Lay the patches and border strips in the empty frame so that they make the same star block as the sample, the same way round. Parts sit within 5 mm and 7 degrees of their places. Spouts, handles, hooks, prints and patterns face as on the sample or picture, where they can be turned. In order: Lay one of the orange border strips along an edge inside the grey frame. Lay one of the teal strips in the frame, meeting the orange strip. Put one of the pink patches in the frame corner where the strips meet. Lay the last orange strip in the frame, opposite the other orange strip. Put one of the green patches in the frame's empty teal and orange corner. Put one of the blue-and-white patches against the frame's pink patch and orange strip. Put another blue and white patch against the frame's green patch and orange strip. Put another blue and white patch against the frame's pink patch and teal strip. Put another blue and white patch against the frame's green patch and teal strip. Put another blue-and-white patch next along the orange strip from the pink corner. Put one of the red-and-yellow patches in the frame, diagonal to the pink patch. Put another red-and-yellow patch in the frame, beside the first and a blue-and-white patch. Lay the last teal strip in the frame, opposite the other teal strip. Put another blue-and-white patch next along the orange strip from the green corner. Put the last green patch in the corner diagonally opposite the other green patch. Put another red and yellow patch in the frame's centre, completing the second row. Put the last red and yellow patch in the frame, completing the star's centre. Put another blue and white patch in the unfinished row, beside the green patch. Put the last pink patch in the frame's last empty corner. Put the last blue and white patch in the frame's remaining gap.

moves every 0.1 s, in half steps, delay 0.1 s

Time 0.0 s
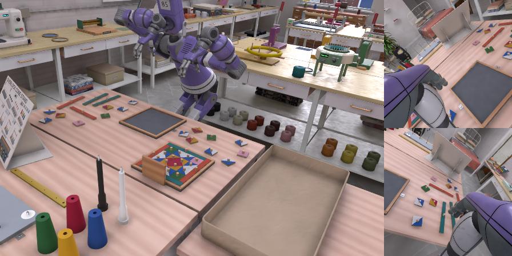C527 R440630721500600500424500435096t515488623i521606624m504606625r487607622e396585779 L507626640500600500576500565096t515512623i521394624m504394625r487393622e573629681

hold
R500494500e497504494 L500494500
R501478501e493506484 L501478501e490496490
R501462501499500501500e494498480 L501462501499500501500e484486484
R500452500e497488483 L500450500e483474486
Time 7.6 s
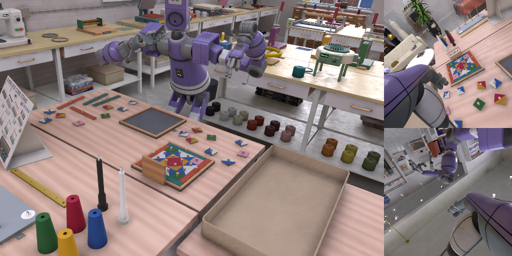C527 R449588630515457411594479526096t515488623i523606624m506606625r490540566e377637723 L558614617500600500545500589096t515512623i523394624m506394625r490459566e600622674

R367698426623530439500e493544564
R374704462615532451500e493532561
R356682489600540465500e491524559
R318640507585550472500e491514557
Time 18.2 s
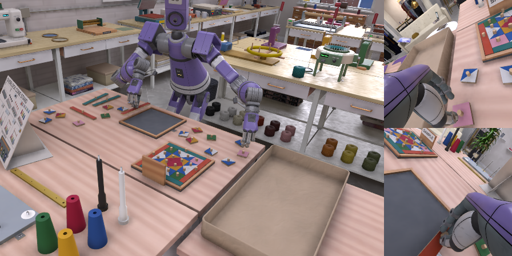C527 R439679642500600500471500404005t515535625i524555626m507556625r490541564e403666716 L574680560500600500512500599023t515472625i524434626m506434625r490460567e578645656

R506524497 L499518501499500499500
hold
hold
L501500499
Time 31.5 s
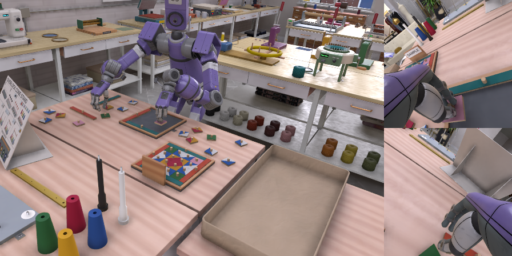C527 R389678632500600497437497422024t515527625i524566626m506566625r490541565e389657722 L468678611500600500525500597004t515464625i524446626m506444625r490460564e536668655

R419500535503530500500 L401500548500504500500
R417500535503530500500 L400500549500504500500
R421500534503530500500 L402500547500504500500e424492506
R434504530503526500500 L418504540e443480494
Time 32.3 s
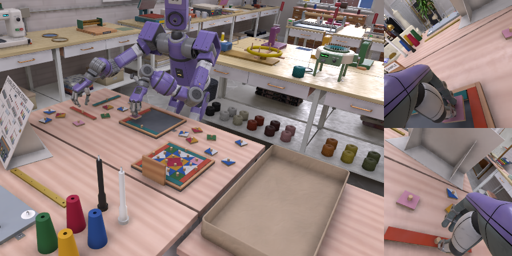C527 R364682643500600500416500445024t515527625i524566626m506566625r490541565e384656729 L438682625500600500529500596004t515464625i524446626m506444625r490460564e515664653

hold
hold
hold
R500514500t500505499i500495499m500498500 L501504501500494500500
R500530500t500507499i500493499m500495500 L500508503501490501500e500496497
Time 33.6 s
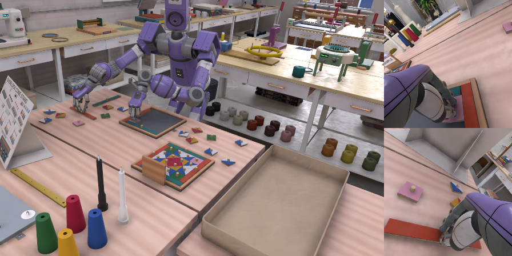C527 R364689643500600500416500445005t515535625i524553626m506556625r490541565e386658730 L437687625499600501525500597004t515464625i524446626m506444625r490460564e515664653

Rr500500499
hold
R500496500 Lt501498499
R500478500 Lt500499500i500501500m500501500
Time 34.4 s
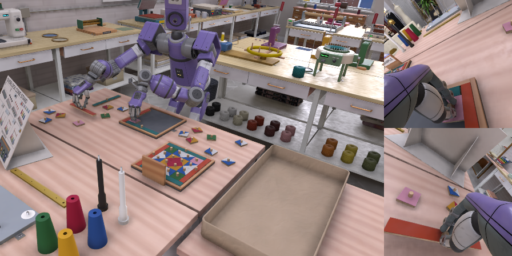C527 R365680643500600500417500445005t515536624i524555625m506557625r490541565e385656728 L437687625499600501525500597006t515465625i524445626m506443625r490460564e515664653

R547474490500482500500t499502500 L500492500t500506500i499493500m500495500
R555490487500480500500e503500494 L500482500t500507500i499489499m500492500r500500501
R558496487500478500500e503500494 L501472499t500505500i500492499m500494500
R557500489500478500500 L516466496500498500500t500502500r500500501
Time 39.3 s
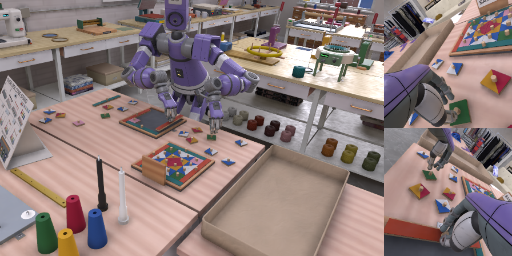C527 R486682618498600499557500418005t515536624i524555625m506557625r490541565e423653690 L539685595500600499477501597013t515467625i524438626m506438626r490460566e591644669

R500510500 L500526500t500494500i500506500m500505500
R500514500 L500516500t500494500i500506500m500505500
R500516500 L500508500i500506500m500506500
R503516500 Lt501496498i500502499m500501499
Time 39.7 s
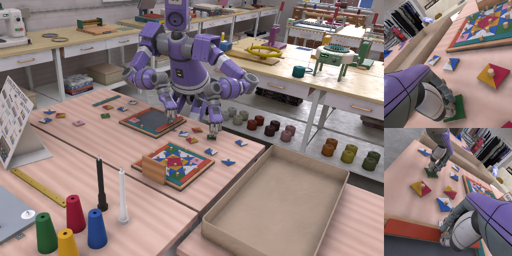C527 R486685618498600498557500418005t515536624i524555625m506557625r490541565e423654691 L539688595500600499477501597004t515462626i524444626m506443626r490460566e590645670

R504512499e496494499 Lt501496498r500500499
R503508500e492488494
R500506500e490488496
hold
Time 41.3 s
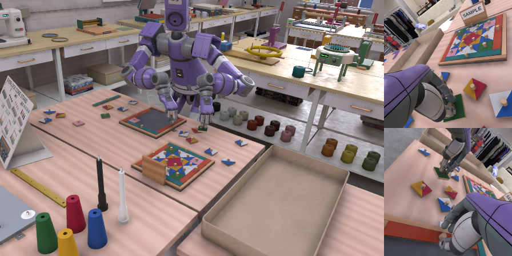C527 R486682618498600498556500417021t515529624i524565625m506565625r490541565e421651690 L522678597500600500489500599004t515462625i524443626m506443625r490460565e581650662

R449474531500522500500 L438500508500514500500
R431486544500530500500 L436500510500514500500
R419496552501534499500 L436500510500512500500
R417498555501536499500 L439500510500512500500
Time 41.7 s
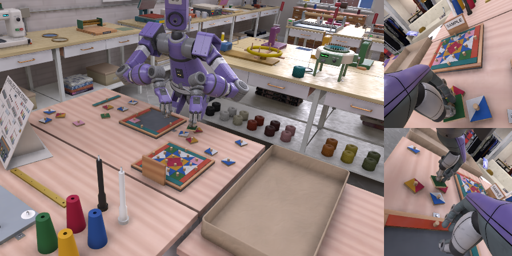C527 R475678625498600498542499409022t515528624i524565625m506565625r490541565e410653697 L510678599500600500498500600004t515462625i524443626m506443625r490460565e572654658

R412500557500538500500e438514557 L436500510500514500500e459510479
R414500555500538500500e441510557 L436500510500514500500
R414500555501538499500e446508559 L436500510500514500500
R412502557501538499500e450508564 L436502510500514500500
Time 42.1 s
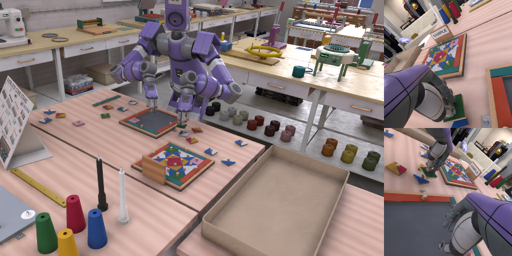C527 R457678637499600498516499401022t515528624i524565625m506565625r490541565e398656709 L497678601500600500508500600004t515462625i524443626m506443625r490460565e563657653

R412500557500536500500 L438500508500514500500
R415502557501536501500 L438500508501514501500
R417502555503536500500 L439500510501512501500
R414500555501538499500 L436500510499512501500
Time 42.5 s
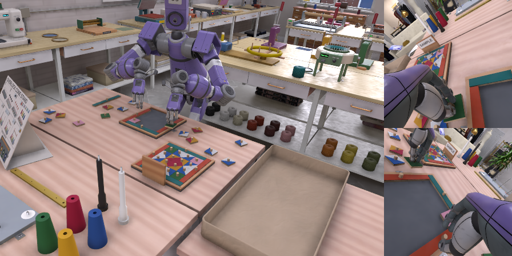C527 R438678649499600499489499401022t515528624i524565625m506565625r490541565e388657723 L484678603500600500518500598004t515462625i524443626m506443625r490460565e553659650

R414500555501538499500 L436500510499514501500
R418500554501536499500e465484566 L439500510500514500500
R431504544501530501500 L451504507500510500500
R446510534501524501500 L460510506500508500500
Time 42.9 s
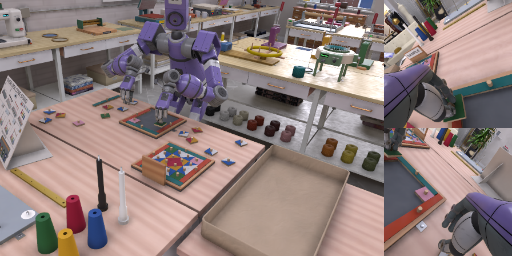C527 R421678660500600499463499407022t515528624i524565625m506565625r490541565e381655737 L471678605500600500527500596004t515462625i524443626m506443625r490460565e543660649

R469518520500514500500 L477520503
R486526508 L490528501500502500500
R494520503 L499522501
hold
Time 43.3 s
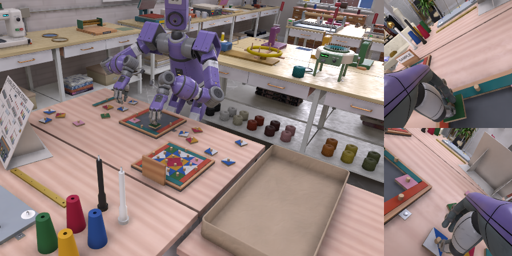C527 R415682664500600499455499411022t515528624i524565625m506565625r490541565e380655743 L467682606500600500530500596004t515462625i524443626m506443625r490460565e542661650

hold
hold
R500516500t500505500i500496500m500495500 L501506501499504501500
R500530500 L503510503497506503500
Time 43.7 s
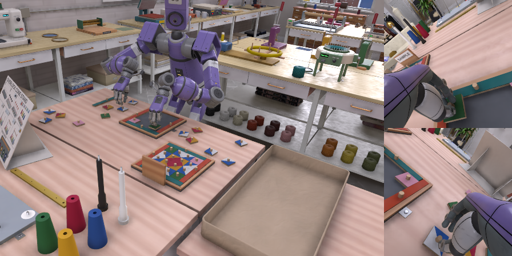C527 R415683664500600499455499411021t515529624i524564625m506564625r490541565e380656743 L467683606500600500531500595004t515462625i524443626m506443625r490460565e542662650

R501532501t500505500i500496500m500495500 L503514503
R500524500t500504500i500496500m500494500 L501516501
R500514500t500504500i500496500m500495500 L500514497
R500508500t500504500i500496500m500494500 L500510494
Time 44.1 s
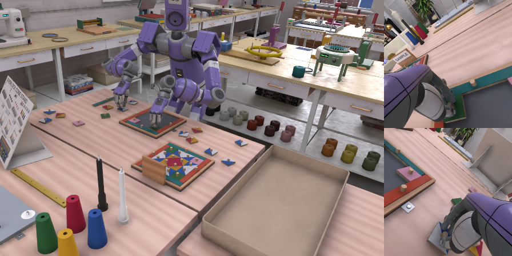C527 R415689664500600499455499411007t515535624i524558625m506557626r490541565e381657745 L467686606499600499532501595004t515462625i524443626m506443625r490460565e544663651

Rt500504500i500496500m500494500 L500508497
Rt500499500i500496500m500500499 L500508500
Ri500495500
Rt500503499i500500499m500497499
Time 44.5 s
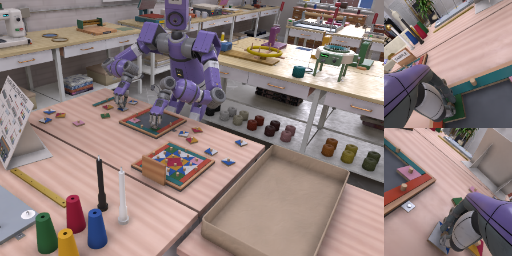C527 R415689664500600499455499411006t515534625i524554626m506556625r490541565e381657745 L467687605499600499532502595004t515462624i524443625m506443625r490460565e544663651

Ri500501500
Rr500500499
R499498499 Lt500498500r500500499
R499482499 Lt500499500i500501500r500500499
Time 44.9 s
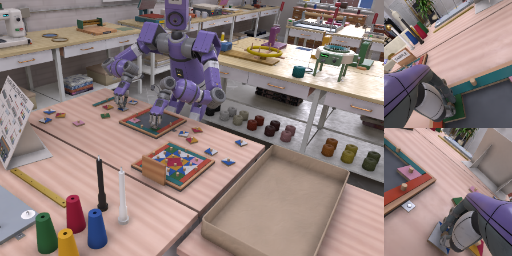C527 R415689664500600500455499411005t515535624i524556626m507554626r490541565e381657745 L467687605499600499532502595004t515462625i524443625m506443625r490460565e544663651

R500466500 L500502500t500501500i500499500m500499500r500500501
R504454496500496500500 L500500500t500501500i500498500m500498500r500500501
R508454492501488499500 Lt500502500i500497500m500497500
R516464484501478499500e490480479 L500496500t500503500i500497500m500497500
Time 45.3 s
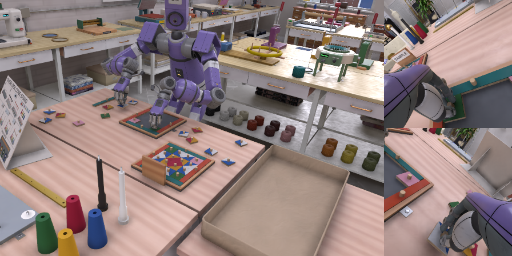C527 R415681663500600500458500409005t515536624i524556626m507554626r490541565e380655742 L467687605499600499532501595007t515463625i524441626m506441625r490460565e544663651

R521478479500468500500 L500492500t500507500i500495500m500494500
R524492476500464500500 L500482500t500508500i500494500m500494501
R525498475500462500500 L501472499
R525500475500462500500 L511466492r500500501e506480486
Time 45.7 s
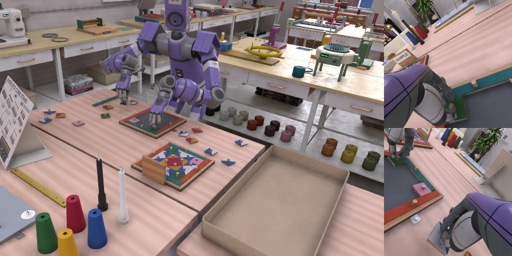C527 R421678658500600500486500401005t515536624i524556626m507554626r490541565e379653739 L467683605499600499532502595022t515471625i524435626m506434626r490460565e544662650

R525500475500462500500 L525466483i499499500
R527500473500462500500 L550474467
R528500475499462499500 L568486458
R528500475499462499500 L581494448501498499500
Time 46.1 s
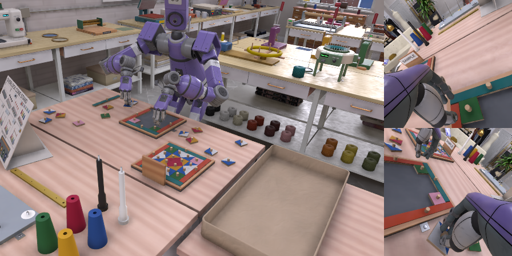C527 R427678652500600500514500401005t515536624i524556626m507554626r490541565e380652734 L479678598499600499532501595023t515472625i523434626m506434626r490460566e551658649

R525500475500462500500 L582498446
R525500475500462500500 L582500446
R525500475500462500500 L585502446
R527500476500462500500 L583500448500498500500
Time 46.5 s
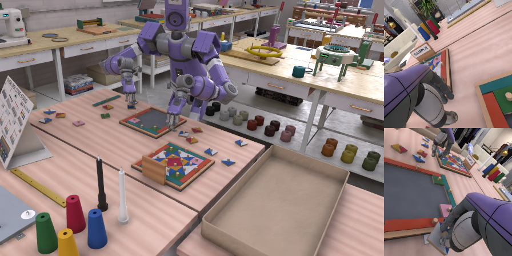C527 R432678648500600500537500407005t515536624i524556626m507554626r490541565e382651729 L494678588500600499531501595023t515472625i523434626m506434626r490460566e562654651

R525500475500462500500 L583500445e544472507
R527500473499460499500 L583500445
R527500473499462499500 L582500446
R525500475500462500500 L583500448500498500500
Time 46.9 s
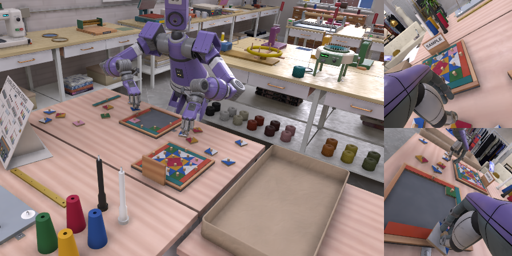C527 R437678642500600500562500421005t515536624i524556626m507554626r490541565e385650721 L511678577499600500531500595023t515472625i523434626m506434626r490460566e570649652

R525498475500462500500 L585500446
R527500476500462500500 L583500445
R527502476500462500500 L582500446
R521504479500468500500 L566504456500498497500
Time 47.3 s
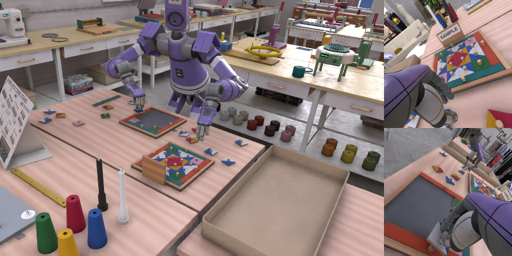C527 R443678637500600500581500441005t515536624i524556626m507554626r490541565e390649712 L529678566499600500530500595023t515472625i523434626m506434626r490460566e573645652

R516508484500476500500 L552508467
R508522492500486500500 L528518480
R504530496 L514524492
R501522499 L504520499500500500500
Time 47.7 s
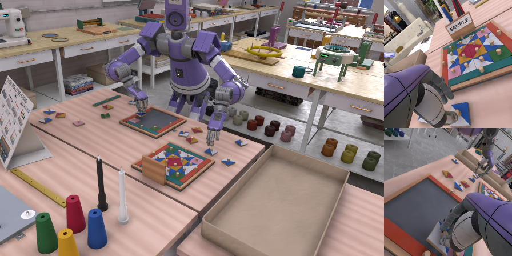C527 R445683635500600500587500451005t515536624i524556626m507554626r490541565e393650709 L537682561500600500529500596023t515472625i523434626m506434626r490460566e572645652

R500508500
hold
hold
R496500501493494496500 L500516500t500496500i500503500m500504500
R496502501487490490500 L500530500t500493500i500505500m500506500
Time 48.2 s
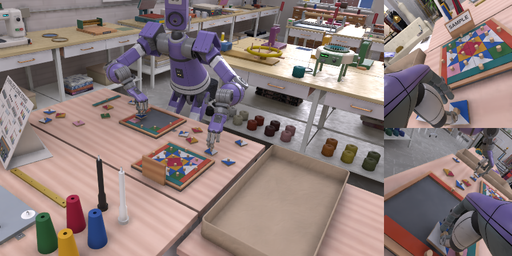C527 R445683635500600500587500451005t515536624i524556626m507554626r490541565e393651710 L537682561500600500529500596023t515472625i523434626m506434626r490460566e572645652

R496506501489492492500 L500532500i500505500m500506500
R500508500 L500524500t500494500i500506500m500506500
R500510500 L500516500t500494500i500506500m500506500
R500514500 L500508500t500494500i500506500m500506500
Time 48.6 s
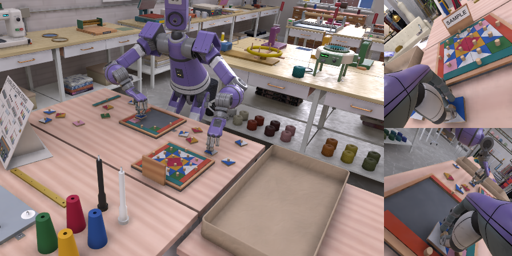C527 R445684635505600494589493456005t515536624i524556626m507554626r490541565e392653712 L537688561500600500529500596008t515464625i523441626m506442626r490460566e572647653

R496514499 Lt500499499i500506499m500501499
R493512499 Lt500497499i500505500m500503499
R496508499 Lt500494498i500500499r500500499
R499506499 Lm500503499
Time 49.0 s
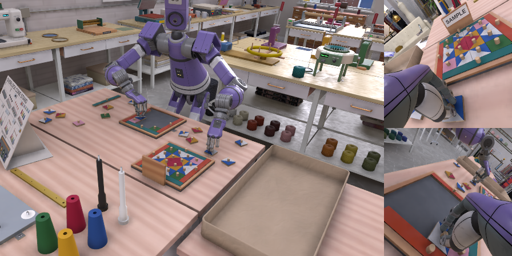C527 R444687635505600494589493456005t515536624i524556626m507554626r490541565e393654713 L537689561500600500529500596004t515464625i524446626m506444626r490460566e572647653

R500504500 Li500499499
Lt501495499r500500499
hold
hold
Rt500501500m500499500 L501484499
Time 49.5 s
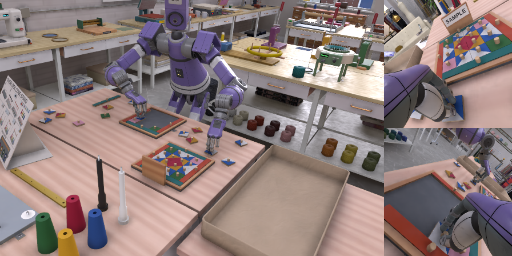C527 R444687634505600494589493456005t515536624i524556626m507554626r490541565e393654713 L537689561500600500529500596004t515463625i524444625m506443626r490460565e572647653

R500500500t500499500m500499500 L497466500
Ri500501500m500501500 L489452508
R500498500t500498500i500502500m500502500 L476454521
R500496500t500498500i500503500m500503500 L458466537500498500500
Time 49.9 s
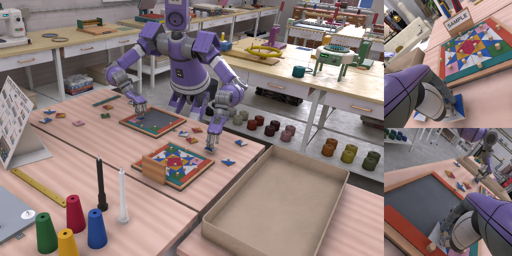C527 R444687634505600494589493456007t515534625i524557626m507555626r490541565e393654713 L535682562500600500529500596004t516462625i524444625m506443626r490460565e573645652

R500492500t500497500i500504500m500503500 L439480552
R500482500t500492500i500508500m500511499r500500501e493486496 L426492562500498500500e508506508
R499472501t500495500m500509499 L425498564500496500500
R494466514501502501500 L424500565
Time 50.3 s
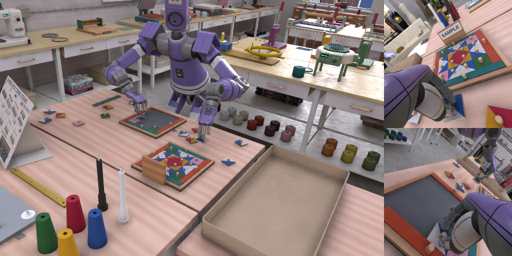C527 R444684634505600494589493456019t515529625i524563626m507563626r490541565e391652712 L522678573500600499527500596004t516462625i524444625m506443626r490460565e575646654

R489466534503504500500 L422500566501498501500
R479474564503506500500 L422500566501498501500
R470486586503508500500 L422500566
R465494600503510503500 L422500566500498500500
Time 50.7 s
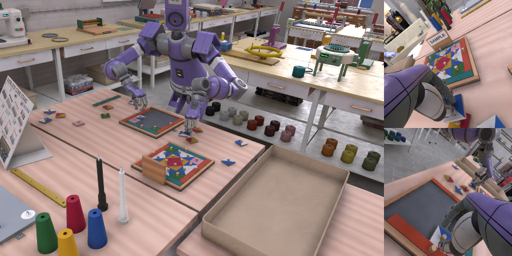C527 R440678646504600495588494452024t515528625i524566626m507566625r490541565e384650721 L504678588500600500525500597004t516462625i524444625m506443626r490460565e570651654

R465498606506510503500 L424500568501496499500
R465500609506510503500 L425500566
R465502609504510501500 L422500566500498500500
R463502607504510501500 L422500566500498500500
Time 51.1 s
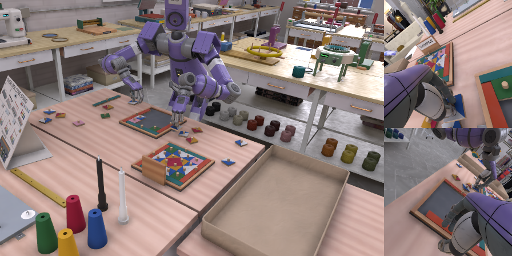C527 R433678666502600497584497446024t515527625i524566626m507566625r490541565e375647744 L490678601500600500523500597004t516462625i524444625m506443626r490460565e560657652

R465502603504508501500 L425500564
R470504586504508501500 L439504552500498500500e445514493
R479508566504506501500 L453510541
R489518537 L473520524
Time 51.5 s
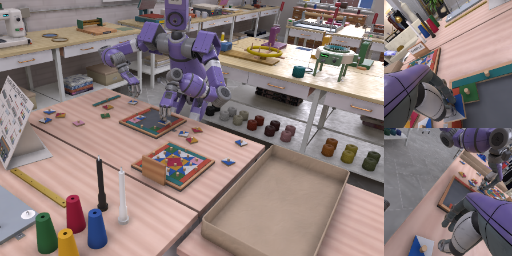C527 R426679687500600499580499440024t515527625i524566626m507566625r490541565e372638765 L475679614500600499522501598004t516462625i524444625m506443626r490460565e549661651

R493526518 L486530511503500500500
R497518506 L496522501
hold
hold
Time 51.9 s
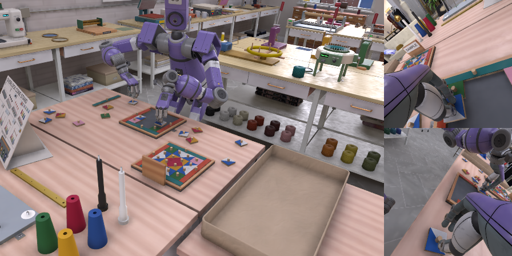C527 R425682690500600500580500440024t515527625i524566626m507566625r490541565e372636768 L473683615500600500521500598004t516462625i524444625m506443626r490460565e547663652

R500516500t500504500i500496500m500497500 L501504501500510497500
R500532500500502500500t500506500i500493500m500495500 L500506503500520494500
R500534500t500506500m500495500 L499508501501516496500
R500526500t500505500i500493500m500494500 L500508500
